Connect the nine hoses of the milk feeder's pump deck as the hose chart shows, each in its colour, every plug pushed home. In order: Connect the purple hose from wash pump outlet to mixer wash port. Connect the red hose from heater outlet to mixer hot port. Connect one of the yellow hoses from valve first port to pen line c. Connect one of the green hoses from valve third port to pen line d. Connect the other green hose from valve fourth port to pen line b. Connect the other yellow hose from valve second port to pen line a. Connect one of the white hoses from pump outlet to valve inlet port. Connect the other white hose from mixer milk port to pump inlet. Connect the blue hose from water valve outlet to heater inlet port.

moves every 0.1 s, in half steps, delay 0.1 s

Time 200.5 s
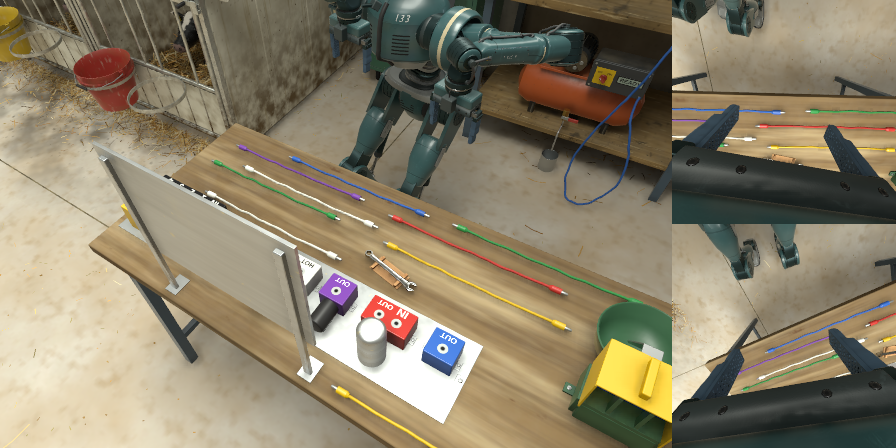C549 R498686562500600500569500428110e455644621 L562703501500600500571500429110e630664530

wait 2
L498502498500500502500
L493506495499500506500
L488510490498498509500
L481512488497498513500e504510499
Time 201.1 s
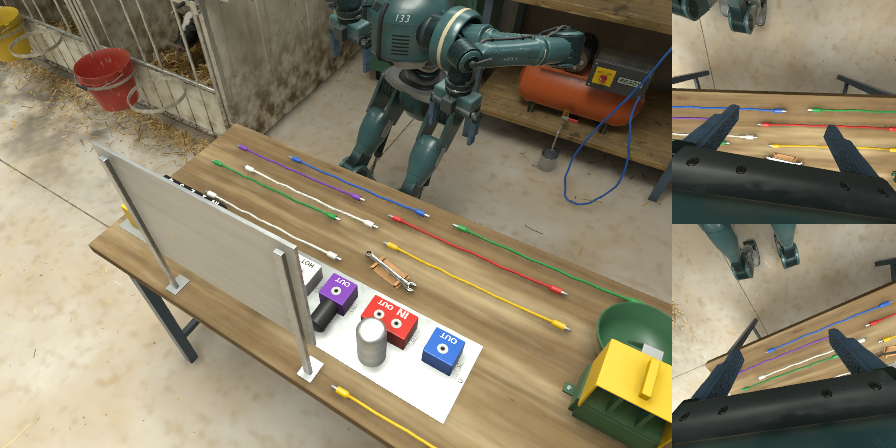C549 R498686562500600500569500428110e455644621 L561704500497600500571502429110e631665529

L474514485498498517500e504512499
L470516484496500519500e505522497
L465518481495498524500e507530496
L458520478494498528500e507532496
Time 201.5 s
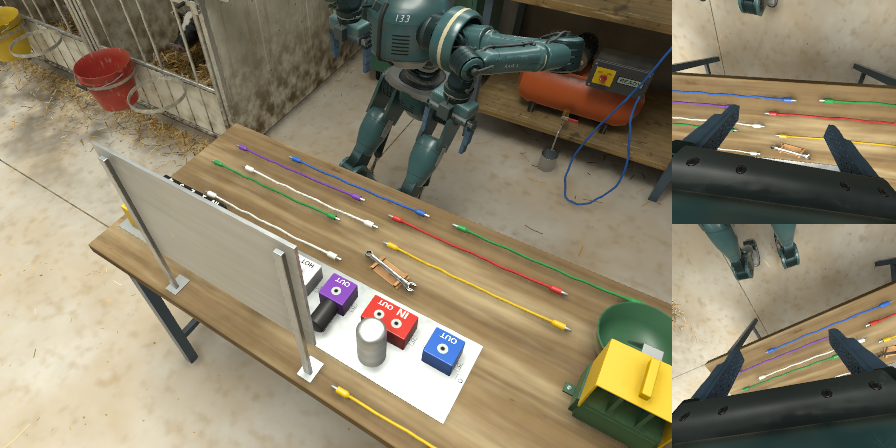C549 R498686562500600500569500428110e455644621 L555708496482598496571510430110e632670529

L450518476494498530500e505532495
L443516476493498532500e500536492
L437516475492500537500e500542492
L431510474491500541500
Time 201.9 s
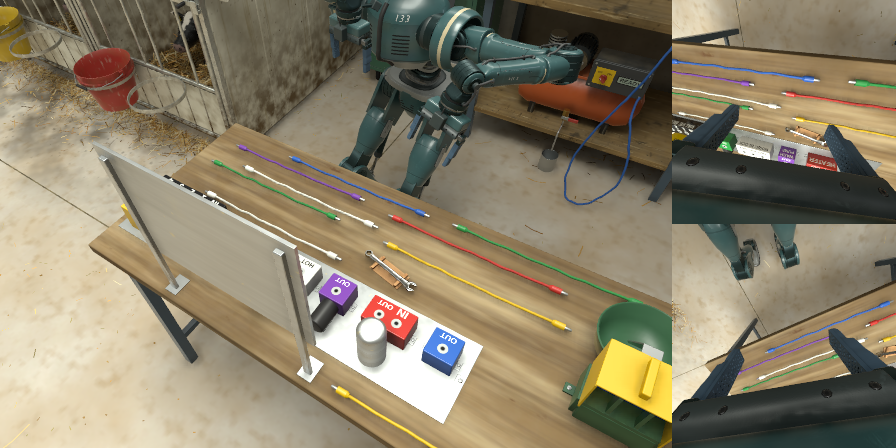C549 R498686562500600500569500428110e455644621 L543712491458590490567524430110e632678527

L423504478491500543500
L416498482491502543500
L413492484489502545500e486554483
L408484490488502550500e483540487
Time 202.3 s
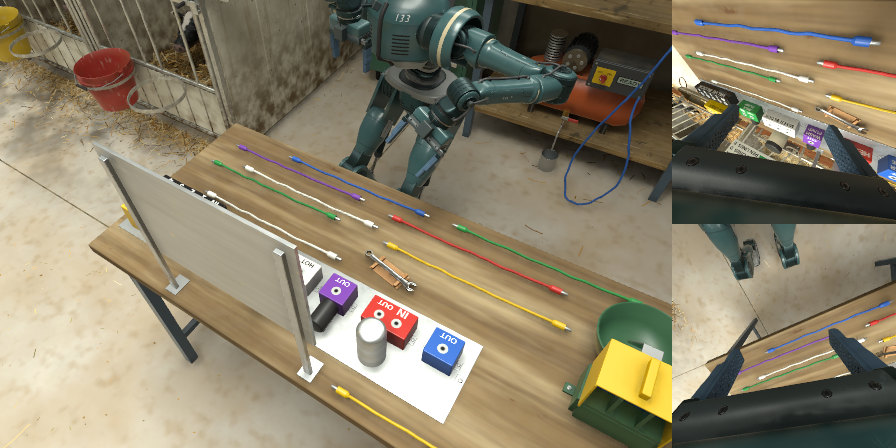C549 R498686562500600500569500428110e455644621 L528712486435574486558537427110e631688525

L403474499487504552500e479542486
L401464507487506554500e468546483
L403454515488508556500e466546483
L407444522484508557500e459544482
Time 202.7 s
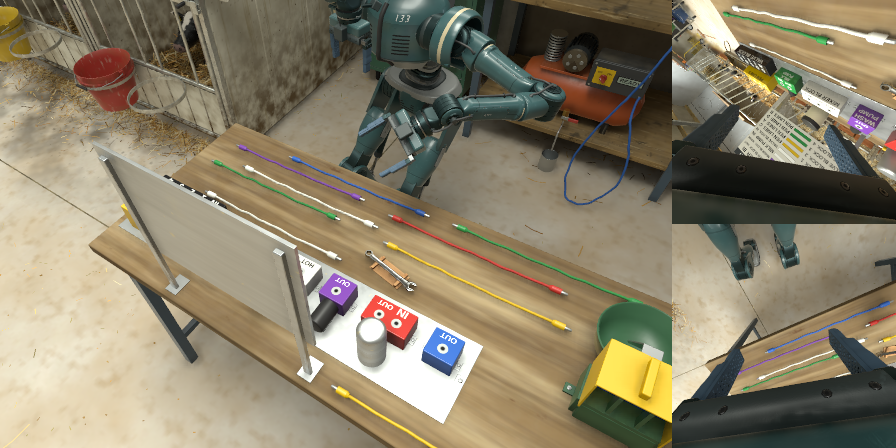C549 R498686562500600500569500428110e455644621 L504705487409537483535550420110e623701520

L411434526476508557500e451540480
L417424524463508555500e446534479
L427422522446506551500e440528478
L440426523432502544500e440520480
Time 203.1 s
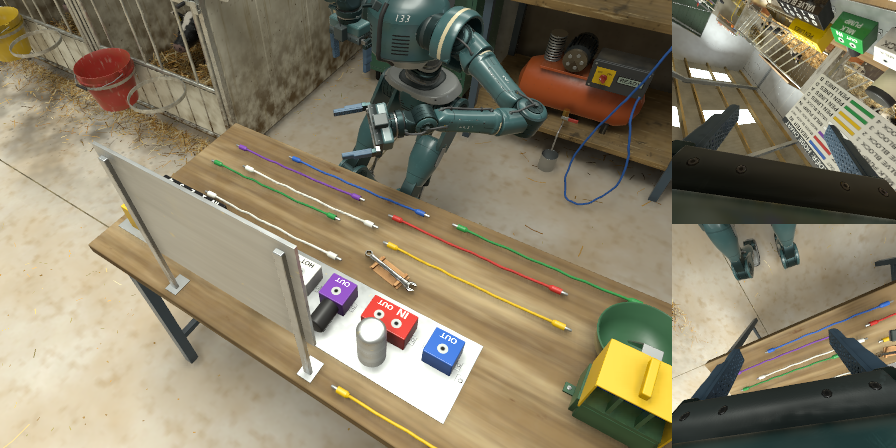C549 R498686562500600500569500428110e455644621 L485689491401494485512533406110e611708516

L449434530424500537500e445508481
L456444542423502533500e447502483
L458456558423506531500e443498484
L462474570426510526500e448496487
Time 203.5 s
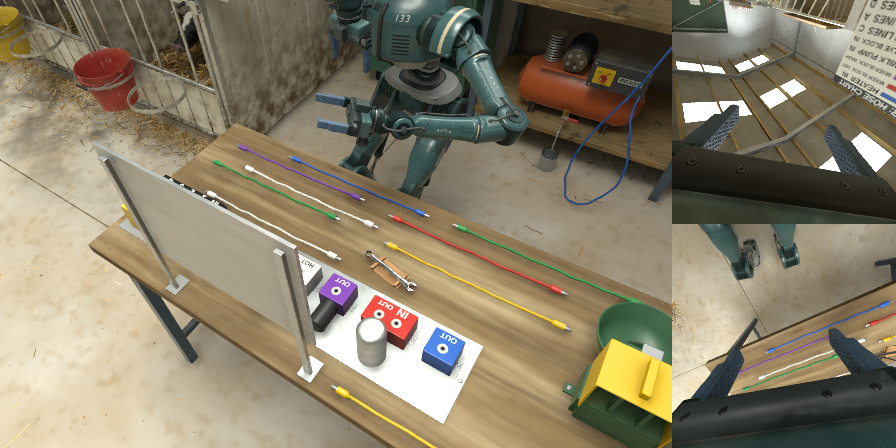C549 R498686562500600500569500428110e455644621 L474677501407464501508477403110e598709511

L465492575433516523500e450494488
L469512581436520518500e449496491
L472530586436524514500e449496493
L476546595433528511500e454490494
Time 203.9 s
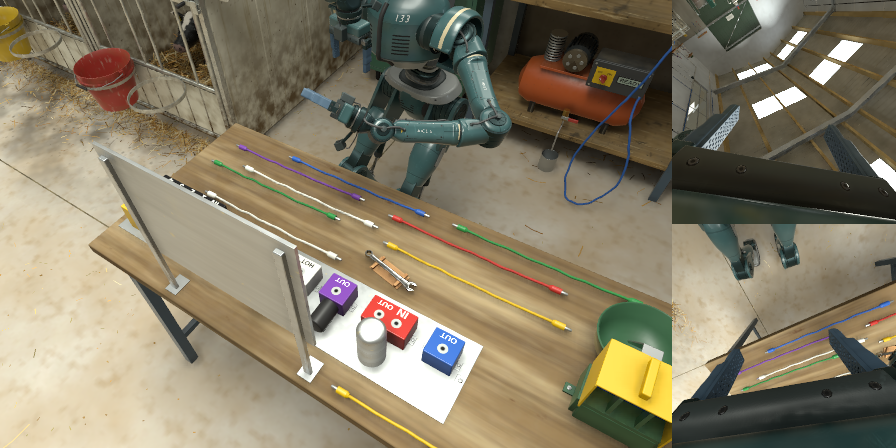C549 R498686562500600500569500428110e455644621 L467677516413459529503438421110e590709510

L480558607424532510500e449480493
L488568615415536513500
L501578616407542514500
L515590605403548515500e446448495
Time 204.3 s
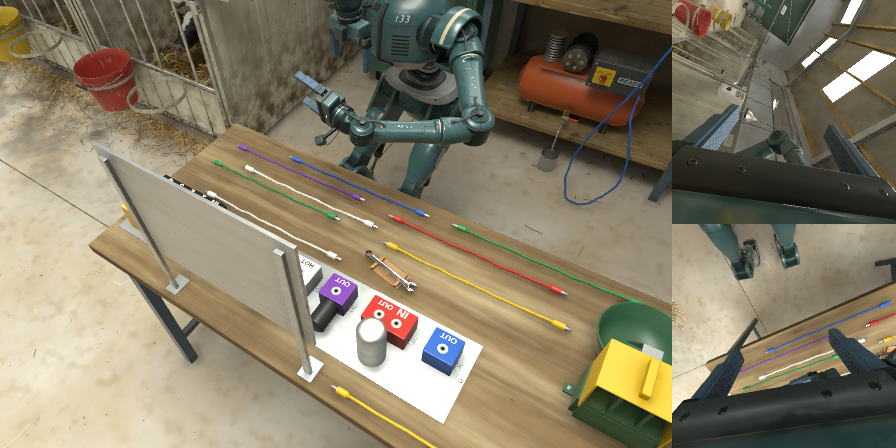C549 R498686562500600500569500428110e455644621 L463691540429483568495404471110e578705508

L528602580405552515500e444438498
L537608547406556512500e447434501
L542606515410556508500e452436504
L545596482416554500500e459438509
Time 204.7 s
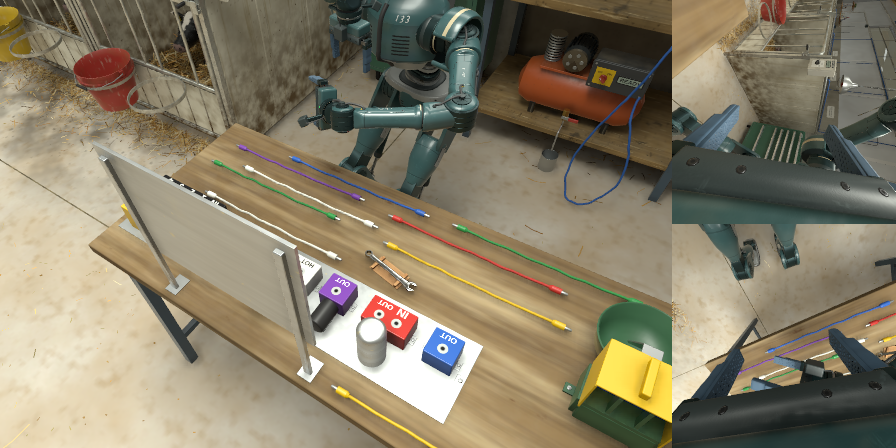C549 R498686562500600500569500428110e455644621 L470716555465543583510413549110e564689508

L547584455421552495500e464436512
L549570434425548492500e468440513
L545550416430544487500e473442516
L545530406435540484500e475442518
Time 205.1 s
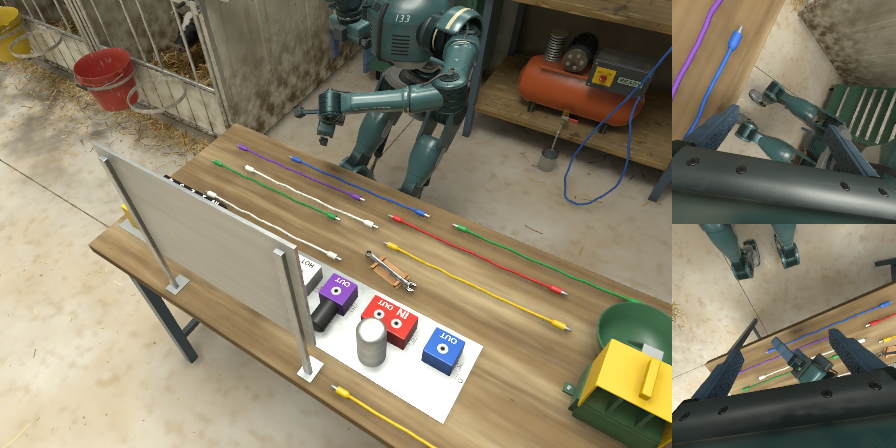C549 R498686562500600500569500428110e455644621 L480730544493581558528446580110e559679510

L543510405440536480500e480446519
L539494406444530479500e483452518
L535484408451526480500e485458518
L531476417457520481500e487462517
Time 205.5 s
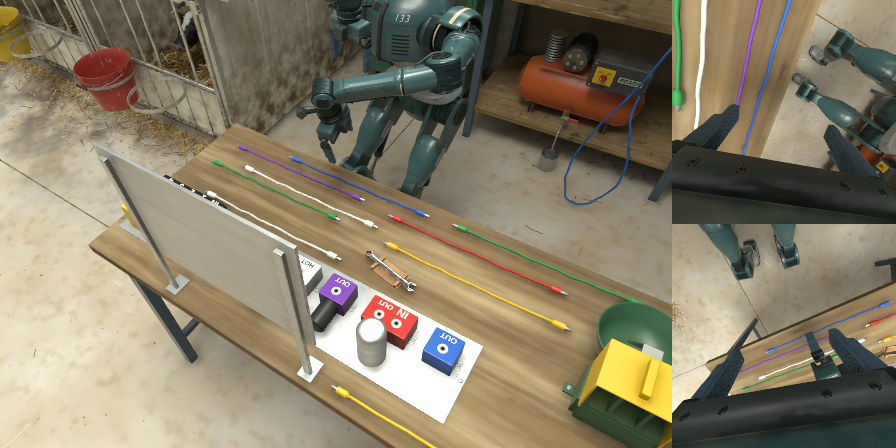C549 R498686562500600500569500428110e455644621 L490731521519598511545481587110e554665514

L527470428463516481500e489466517
L524466440468512483500
L520468451472508486500
L516472460479508488500
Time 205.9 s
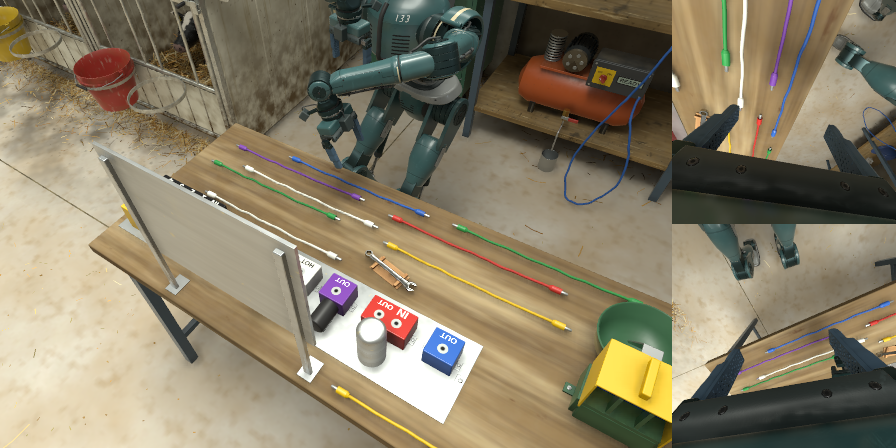C549 R498686562500600500569500428110e455644621 L496724507532594485552496585110e552659518

L510480471486504491500
L506488482490502494500
L503494493
hold
